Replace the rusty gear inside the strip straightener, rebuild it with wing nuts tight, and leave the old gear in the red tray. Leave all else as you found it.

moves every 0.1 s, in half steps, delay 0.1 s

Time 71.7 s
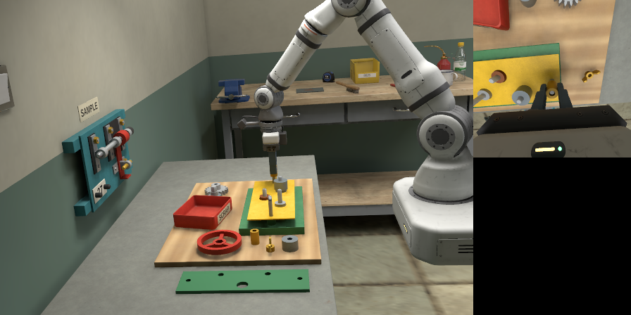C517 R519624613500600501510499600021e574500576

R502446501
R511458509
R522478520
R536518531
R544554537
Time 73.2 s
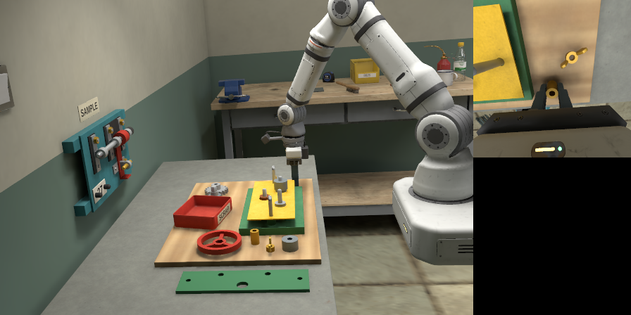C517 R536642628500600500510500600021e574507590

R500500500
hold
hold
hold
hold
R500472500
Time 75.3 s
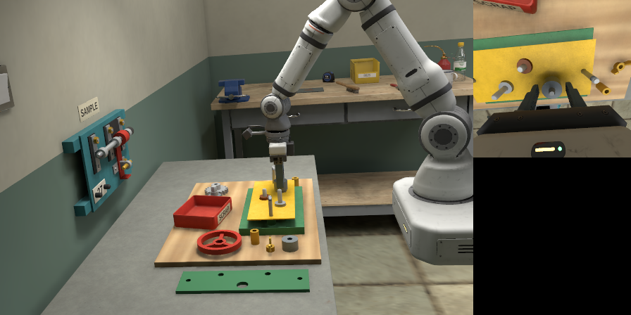C517 R522629594500600500510500600054e574498568

R502500501
R503500500500500500460
R500500500500500500460
R500500500500500500460
R500498500500500500460
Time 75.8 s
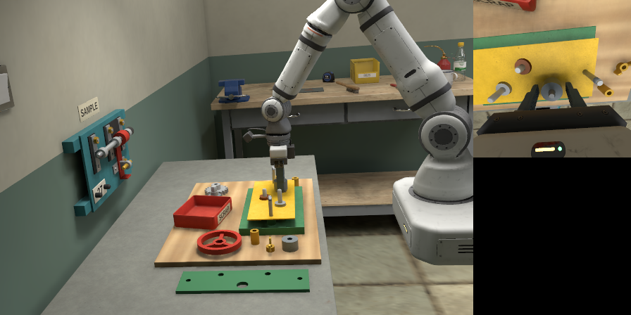C517 R522631594500600500510500600052e574498569

R500498500500500500460
R500498500500500500490
R500498500500500500490
R500498500500500500490
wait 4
R500478500
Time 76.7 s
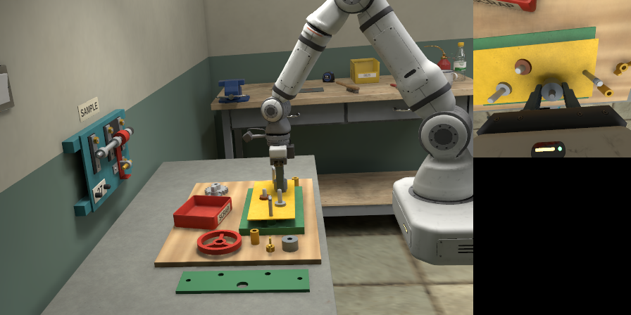C517 R522631594500600500510500600039e573498569

R500456500
R500442500
R499442502
R489448504
R474460510
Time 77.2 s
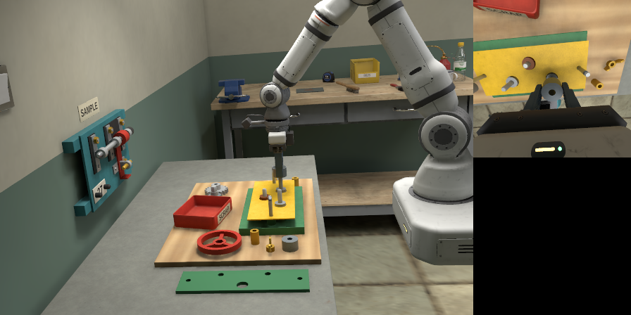C517 R522619595500600500510500600040e580494565

R451492520
R429526528
R417548531
R414552532
R416554533
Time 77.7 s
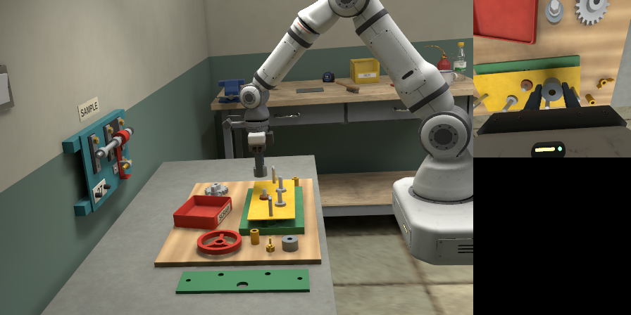C517 R506623601501600500510500600039e570500569

R418556532
R424560529
R436562523
R460558515
R484550508
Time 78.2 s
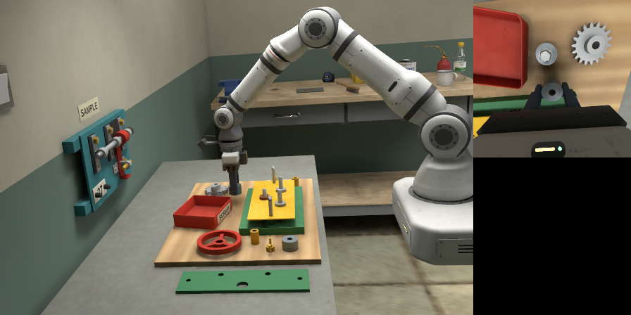C517 R487638608501600500510500600039e552518577

R499528502
R500512500500500500514
hold
hold
hold
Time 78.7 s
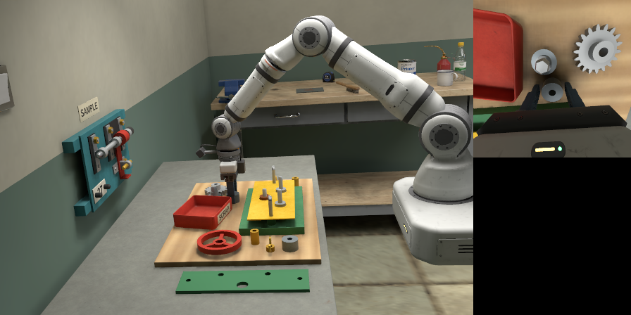C517 R486644609501600500510500600053e548523579

hold
hold
R500472500
R504444498500502500488
R514428486502516501500
R528434471500536500500
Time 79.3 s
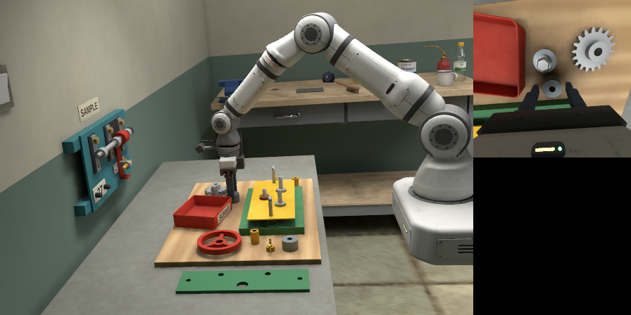C517 R486638609501600500510500599053e551520578

R542450454500560500500
R554466441500578500500
R560476433500584500500
R562480431500586500500
R559482435500584500500
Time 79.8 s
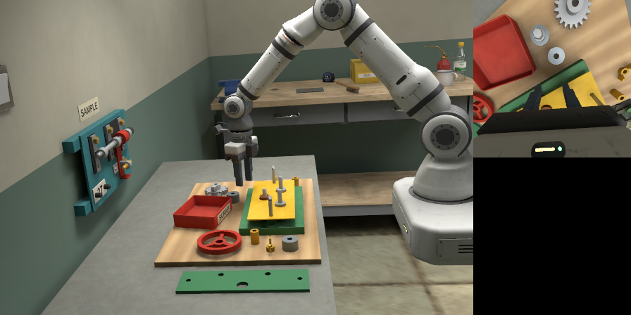C517 R497626596500600501560499580041e562506569

R553488440500578500500
R540512455498560499500
R525540471498538499500
R513552487498518499500
R504544495500506500460
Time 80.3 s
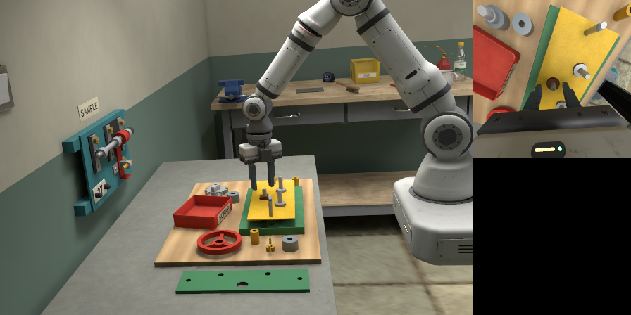C517 R509628583500600501595500532041e568500563

R501524498500502500460
R500508500500500500460
R500498500500498500463
hold
R500498500500500500500
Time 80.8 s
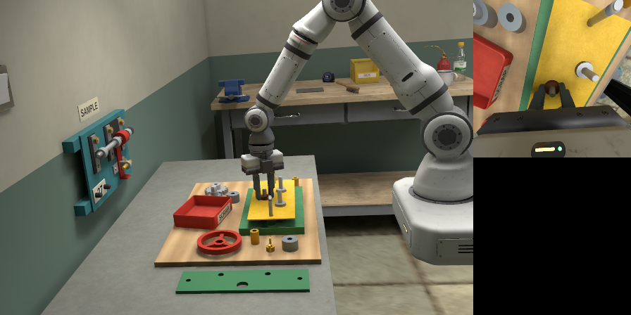C517 R510634582500600501596500530028e565502563

hold
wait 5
R499496502500530500500
R499494502500558500500
R500490500500558500500
R500488500500542500500
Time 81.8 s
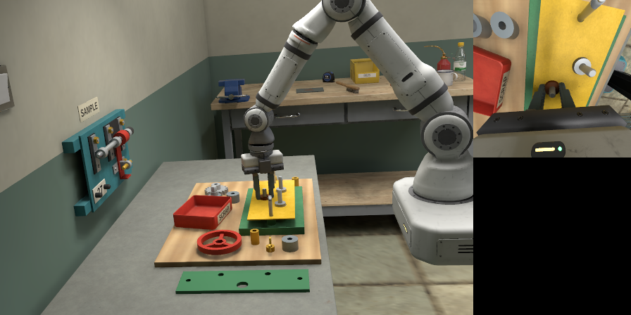C517 R510634582501600500599499510028e565502563

R500488500500522500500
R500486500
R500484500
R500480500
R500474500
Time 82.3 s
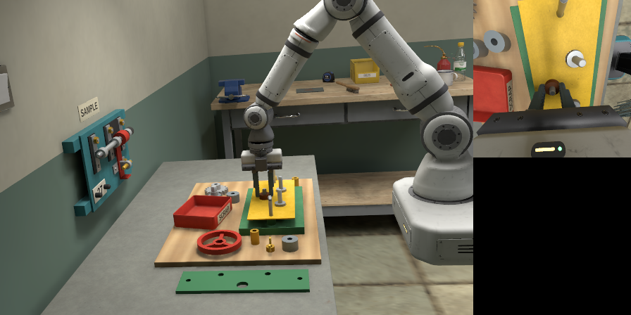C517 R509632582500600500600500491028e566501563

R500476500
R500472500500494500500
R500476500500488500500
R500484500500478500500
R500494500500472500500
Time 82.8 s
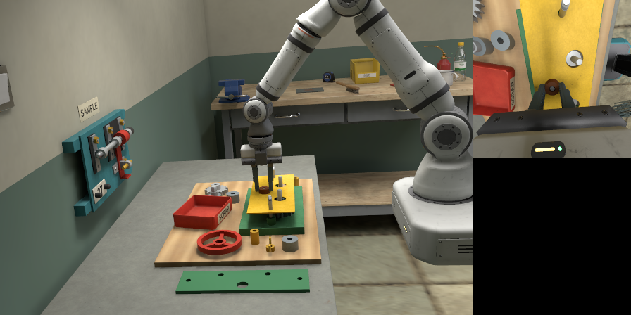C517 R509627582500600500600500495028e569499562

R500500500500480500500
R500502500
R500504500
R500512500500498500510
R500508500500500500507
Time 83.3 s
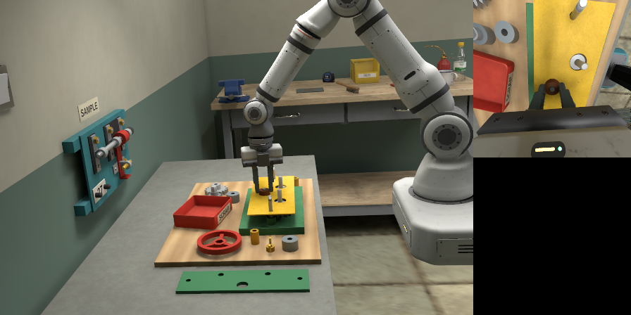C517 R509629582500600500600500508028e568500563

R502500501500500500500
hold
R503502500
R501506498
R501510498500500500465
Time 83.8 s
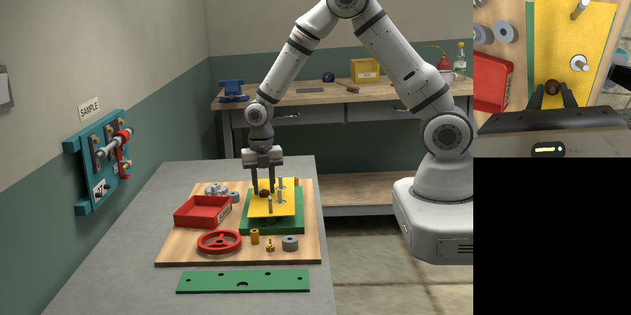C517 R509630582500600500600500508035e567501563

hold
hold
hold
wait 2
R500482500
R500460500
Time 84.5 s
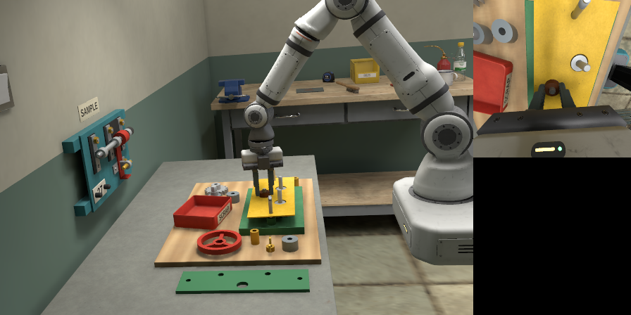C517 R509631582500600500600500508028e567501563

R500440500
R500428500
R500422503
R499426507501498498500
R500440523500488500500
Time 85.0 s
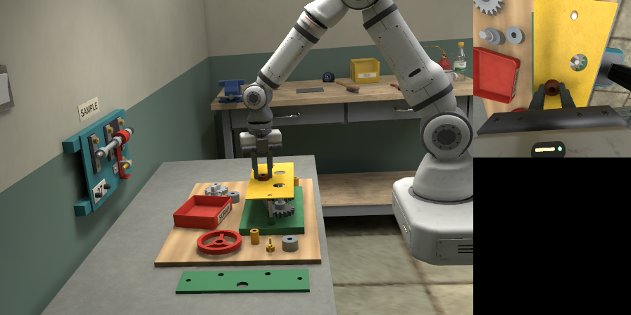C517 R509617583500600500600500508028e574496561

R499458540500478500500
R497476562500470500500
R498488577500462500500
R499496586501458498500
R497498587501456498500
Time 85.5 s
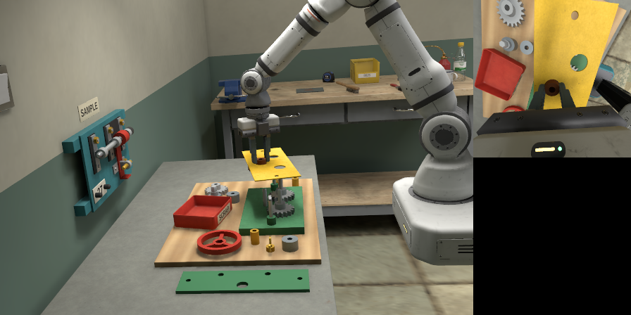C517 R509611597500600500594500533028e577495564

R497498587500456500500
R497498587500456500500
R499498588501456498500
R497500587501456498500
R497506587501456498500
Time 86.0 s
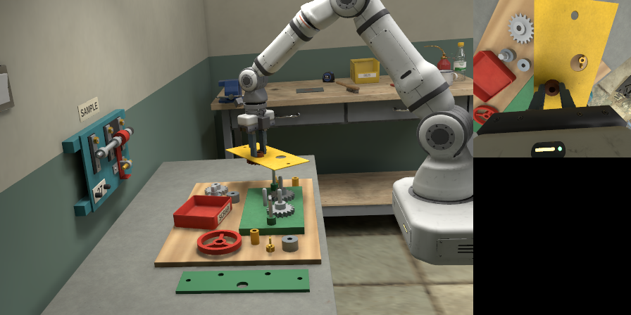C517 R508612620500600500574500568028e573501576

R496510586502456501500
R498518583502458501500
R498524580500460500500
R498534577501460498500
R498540577503462500500
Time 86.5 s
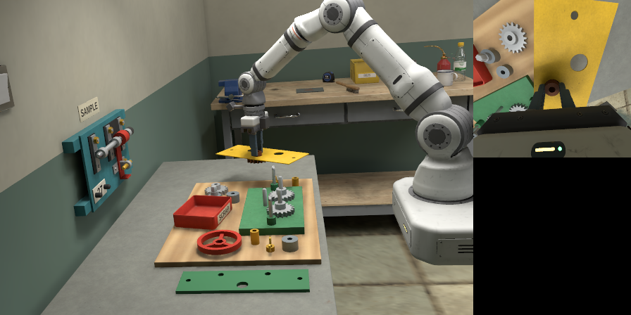C517 R507619642500600499542501591028e568510589

R499542573503462500500
R499542573502462501500
R499544573500464500500
R498544570501466498500
R499540560503470500500
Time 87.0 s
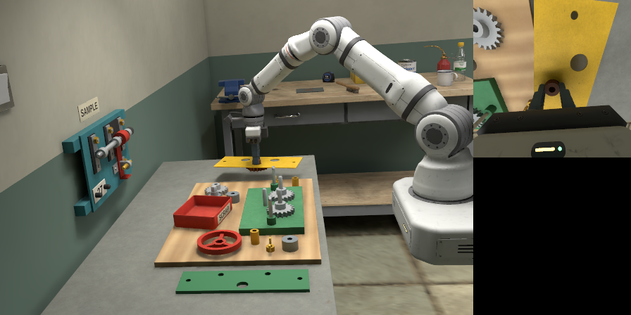C517 R507633662501600499509501600028e563525603

R498536547503474500500
R499530530502484501500
R499526517502492501500
R499514504
R500508500503498500516
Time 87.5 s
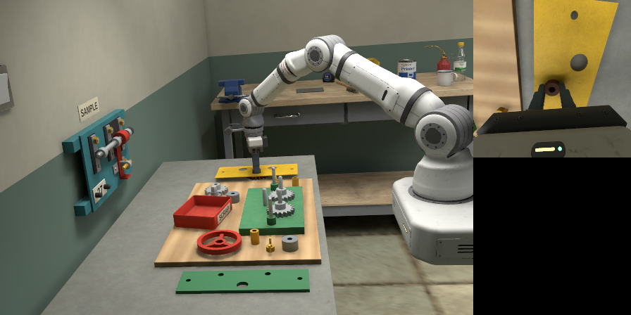C517 R506644671501600499492501600028e561538611

hold
R501502498
hold
hold
hold
hold
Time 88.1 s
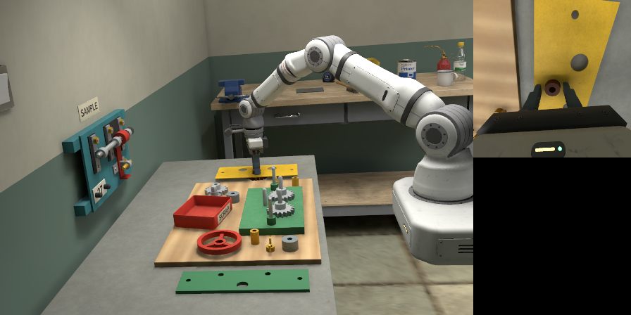C517 R506644671501600500492500600044e560538611

hold
hold
R501502498
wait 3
R500476503500506500540
R499454504500516500540
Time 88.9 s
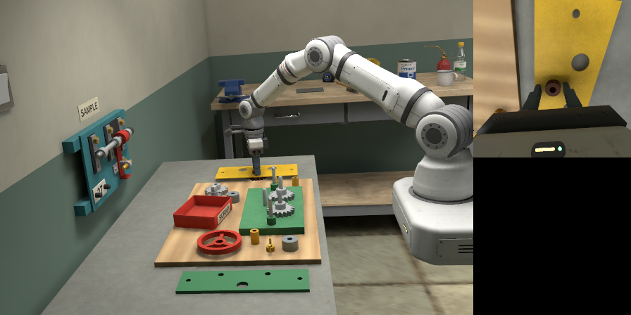C517 R507644671501600500492500600044e560538611

R501456508500542500540
R503476512500566500540
R502494517500582500540
R502500520500588500500
R502504520500590500500
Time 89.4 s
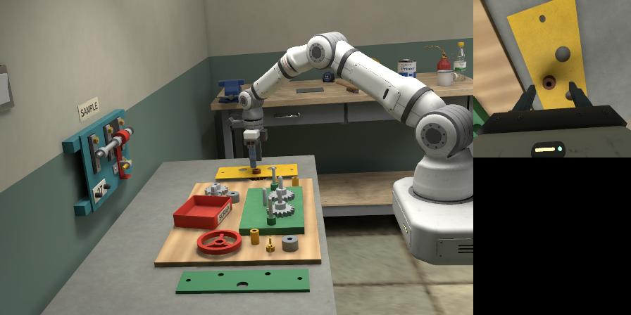C517 R507637674501600500535499594072e562536611

R502504520500590500500
R501502518500590500500
R502504517500590500500
R502506517500588500500
R502510517500582500500
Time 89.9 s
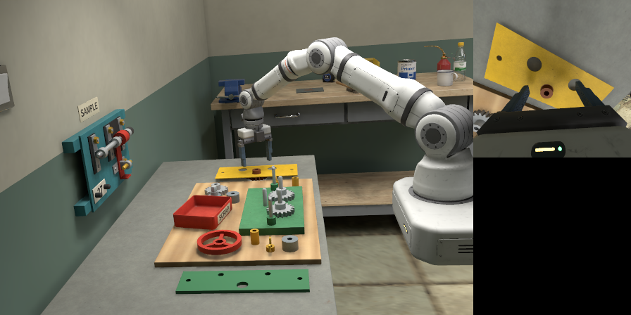C517 R507638678501600500592499539094e562540614

R502520514500562500500
R501530508501540498500
R500522503503520500500
R500510500
hold
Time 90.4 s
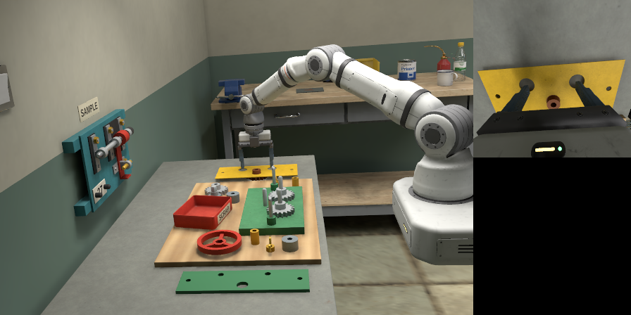C517 R507643681501600500600499491094e561545616

hold
hold
hold
hold
R500512500
R499520502
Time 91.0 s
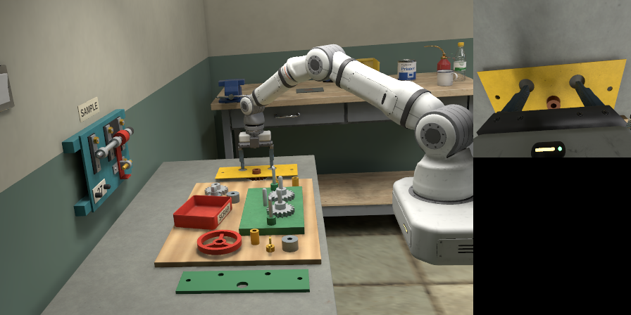C517 R507643681501600501600500491094e561545616

R499522502
R500514500
hold
hold
hold
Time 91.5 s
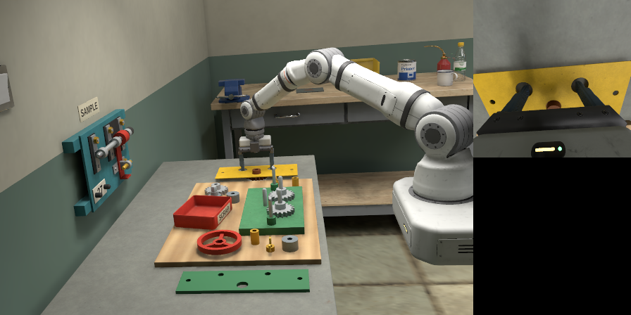C517 R507648681501600501600499491094e561547617

R500500500499500502460
R500500500499500502460
R502500501500500500460
hold
hold
hold
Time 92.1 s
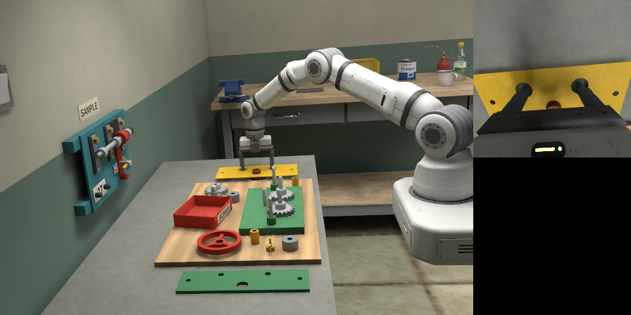C517 R508648682500600501600500491094e561547617

R500498500500500500460
R500498500500500500460
R500500500500500500490
R500498500498500499490
R500498500498500499490
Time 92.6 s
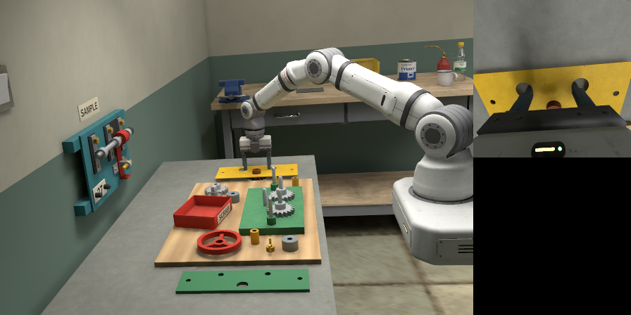C517 R507648682500600501600500491074e561547617

R500500500500500500500
hold
hold
hold
hold
R500480500
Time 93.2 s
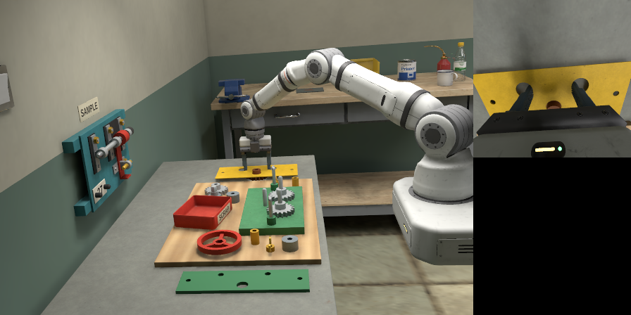C517 R507648682500600501600500491074e561548617

R498460499
R494442495500498500500
R490434487
R477448471499496502500
R462466455499492502500
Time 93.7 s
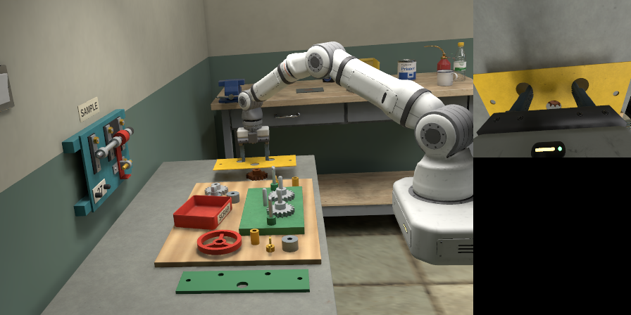C517 R506637680501600501600499492074e561543615

R450482440500490500500
R444486435500488500500
R444490433497488500500
R444490433497488500500
R442490431499488502500
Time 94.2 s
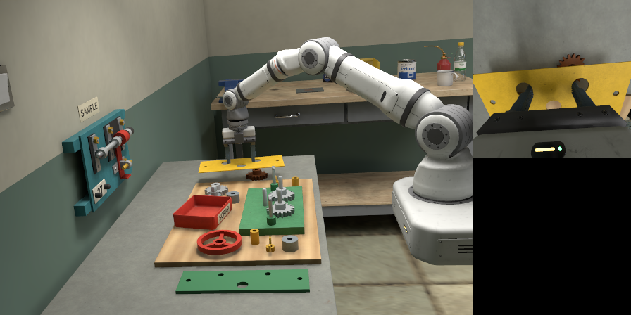C517 R492634665501600500600499502074e555539607

R442490431500488500500
R444492433500488500500
R444492435499488502500
R450496440499490502500
R458500449500492500500
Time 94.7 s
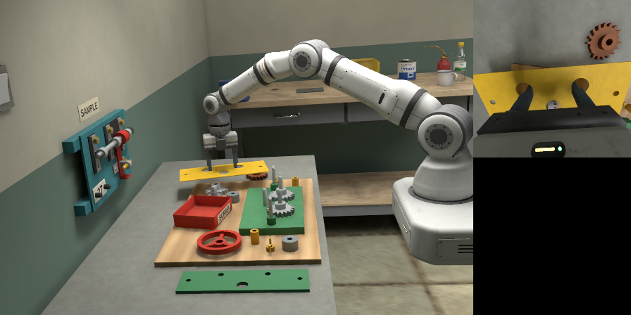C517 R476634647500600501599500513074e548539598

R470510464498494499500
R482516478497496500500
R493514489
R499504494
R501496498500500500500
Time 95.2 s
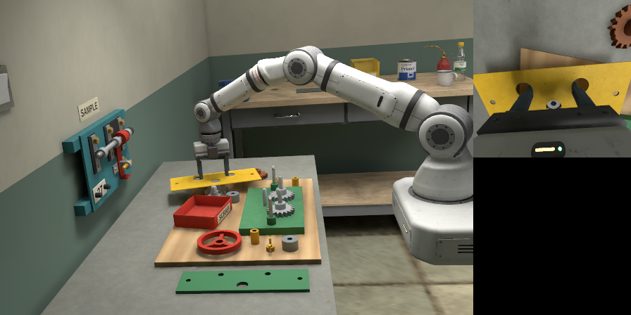C517 R471638640500600500599500516074e543543594

hold
hold
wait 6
R501498498
R501504498
R501508498
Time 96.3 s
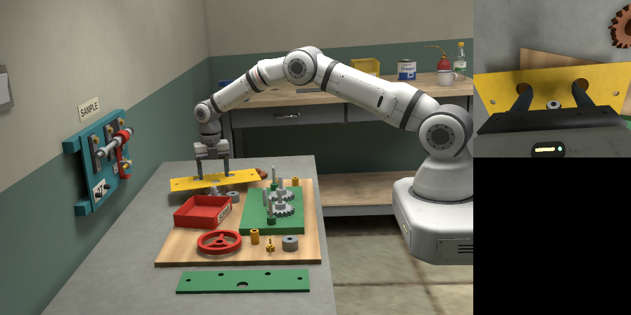C517 R471639640500600501599500516074e543543594

R503508500
R503508500
R503512500
R501510498
R501506498
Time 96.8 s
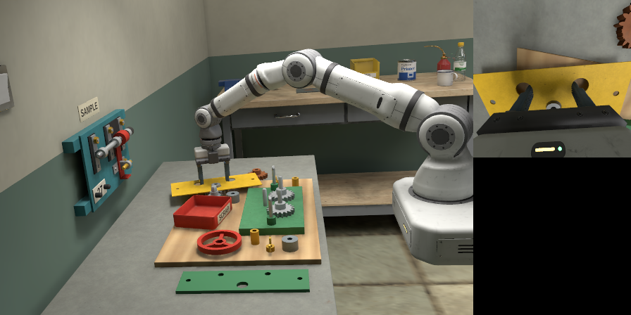C517 R471643640500600501599500516074e542545594

hold
hold
hold
R500500500500500500520
hold
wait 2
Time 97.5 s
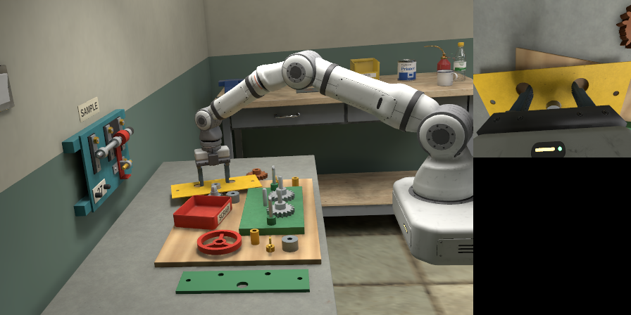C517 R471644640500600501599500517074e542546595

R503500500
hold
R501486498500500500460
R500460500500500500460
R500444497500488500460
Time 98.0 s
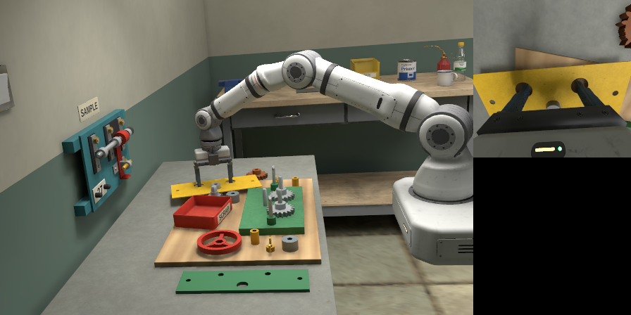C517 R471643640500600501599500517094e542545594

R503448492500466500500
R503464487500442500460
R504482482500426500467
R504494482500416500500
R504498482500414500500
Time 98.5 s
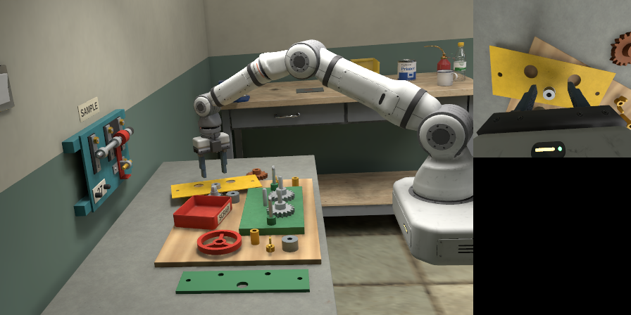C517 R471632638500600501586500551057e545538592

R502498481500414500500
R503498480500412497500
R503500480500412497500
R502502481500414500500
R504510485500426500500
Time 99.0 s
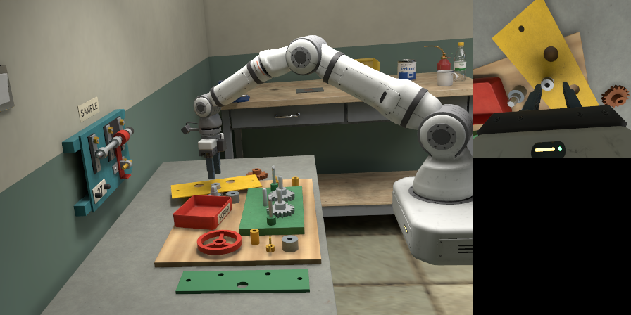C517 R472632633501600501524499597042e545536589

R503526490500444500500
R501538493500466500500
R501540496500484500500
R501528498500496500460
R503514500500500500460
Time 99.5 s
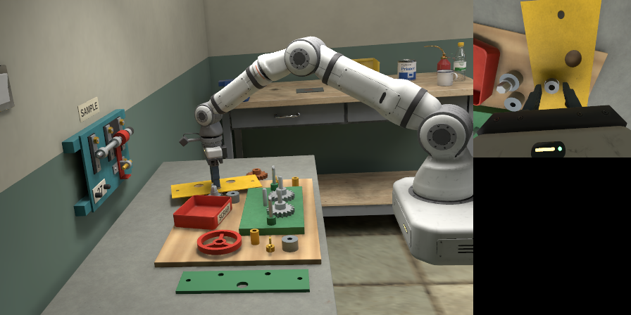C517 R472639630500600501480499598042e544537589

R500502500500502500460
R500498500500502500461
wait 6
R497500500
hold
hold
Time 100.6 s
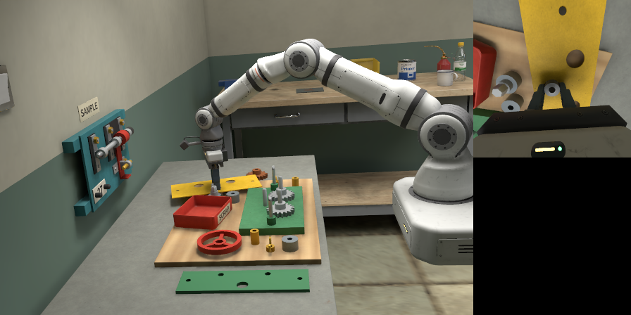C517 R472641630501600501481499598030e543538589

R499500502500498500510
R499500502499498502504
hold
R500500500500500500500
R500500500500508500500
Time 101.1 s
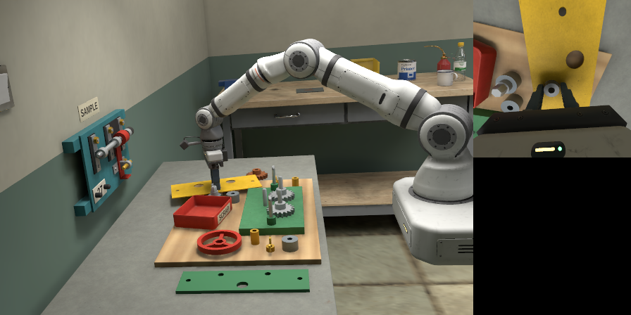C517 R472641631500600500480500598034e543538589

R500500500500542500500
R503500500500574500466
R501500498500558500500
R500500500500524500500
hold
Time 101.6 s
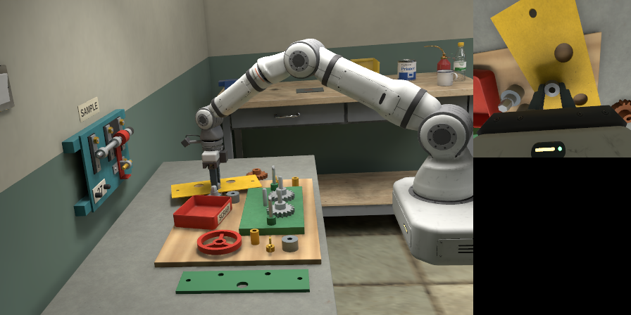C517 R472641630500600501518499598028e543538589

hold
hold
R500478500
R501454498500502500500
R506424492502510501500
R516408482502520501500
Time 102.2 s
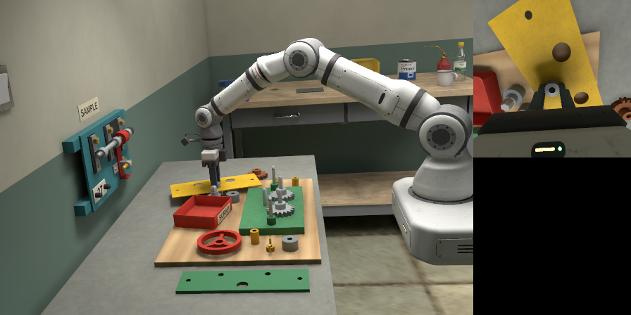C517 R472639630501600500519500598028e544536589

R524402470502532501500
R531416461502542501500
R537434453502550501500
R541452448500554500500
R543466445501558498500
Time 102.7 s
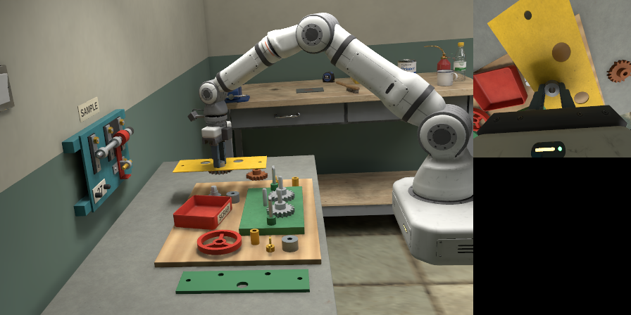C517 R478619622500600500549500587028e553520582

R545478443501560498500
R546484442501560498500
R546484445500560500500
R546486445500562500500
R547486443501562498500
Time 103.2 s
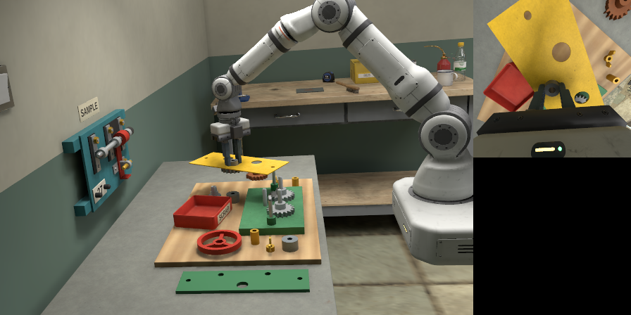C517 R489615608500600500587500550028e562507573

R546486442501562498500
R545484443500560500500
R546484445500560500500
R546486445500560497500
R541490448500556497500
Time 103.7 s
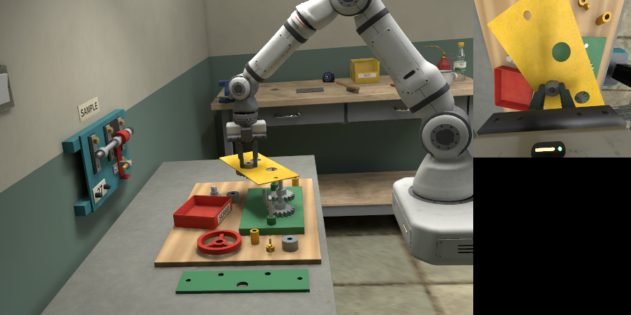C517 R501613593499600501600501495028e571499565

R535496456500548497500
R528504468500534500500
R519514479500522500500
R510512490500512500500
R504504495500504497500
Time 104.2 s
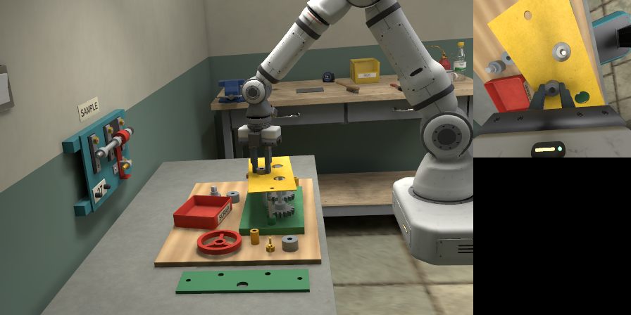C517 R509615583499600501591501458028e576495560

hold
hold
R502492501
hold
hold
